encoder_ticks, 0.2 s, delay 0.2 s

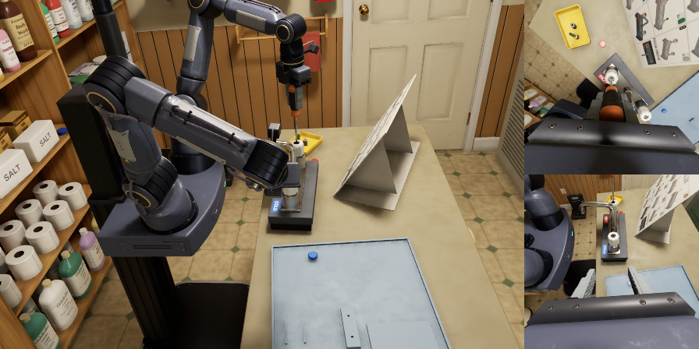R joints 19 10 -3 99 24 82 62, 390 -246 281, 0 71 -71, 100 0 0, 58. L joints -2 16 23 95 -25 80 -108, 415 148 294, 0 0 -100, 64 -77 0, 29. Torso joints 575. Base. Camera 489 -1052 867, -14 81 -57, 99 10 -10
2268,2161,2019,3174,2316,2977,2756,58,2022,2231,2310,3133,1768,2958,814,29,575,0,0,2048

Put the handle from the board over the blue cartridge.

2268,2160,2019,3175,2316,2977,2756,58,2042,2231,2339,3128,1761,2969,608,0,575,0,0,2048
